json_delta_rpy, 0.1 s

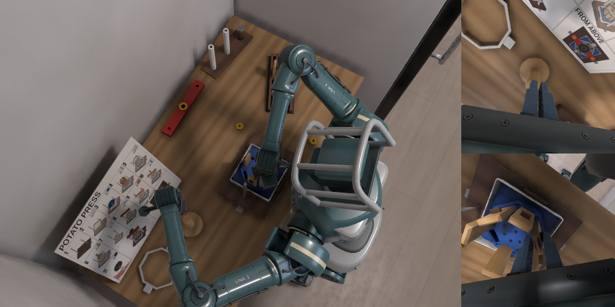R 249 20 133, 0 -1 -100, -70 72 0, 19. L 439 272 151, -1 1 -100, 51 -86 -1, 5. Base. Camera 97 436 1607, 19 -28 -94, -87 -50 -3

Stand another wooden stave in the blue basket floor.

{"right": {"position": {"x": 0.0, "y": -0.1, "z": 7.7}}, "left": {"grip": 0.07}}
